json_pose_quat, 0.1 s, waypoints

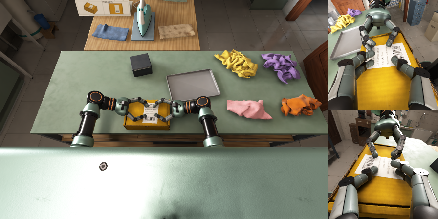R 409 41 940, 2 95 -30, 98 4 20, 33, tips 0 -20 142, 12 24 145, -12 36 146. L 409 100 943, 0 -89 -45, -97 12 -23, 36, tips 0 27 144, 12 -26 146, -12 -28 146. Base. Head 0 66. Camera 111 -1 1627, 41 0 -91, 0 -100 0
{"right": {"position": [0.409, 0.041, 0.940], "rotation": [0.366, -0.514, -0.622, -0.464], "gripper": 0.033, "thumb": [0.000, -0.020, 0.142], "index": [0.012, 0.024, 0.145], "middle": [-0.012, 0.036, 0.146]}, "left": {"position": [0.409, 0.100, 0.943], "rotation": [0.321, 0.519, -0.675, 0.415], "gripper": 0.036, "thumb": [0.000, 0.027, 0.144], "index": [0.012, -0.026, 0.146], "middle": [-0.012, -0.028, 0.146]}, "base": [0.000, 0.000, 0.000], "head": [0.002, 1.150]}

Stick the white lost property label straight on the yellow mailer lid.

{"right": {"position": [0.404, 0.041, 0.935], "rotation": [0.367, -0.514, -0.626, -0.458], "gripper": 0.048, "thumb": [0.000, -0.033, 0.146], "index": [0.012, 0.031, 0.146], "middle": [-0.012, 0.031, 0.147]}, "left": {"position": [0.406, 0.103, 0.935], "rotation": [0.324, 0.531, -0.672, 0.403], "gripper": 0.070, "thumb": [0.000, 0.056, 0.144], "index": [0.012, -0.033, 0.147], "middle": [-0.012, -0.033, 0.147]}, "head": [0.004, 1.150]}
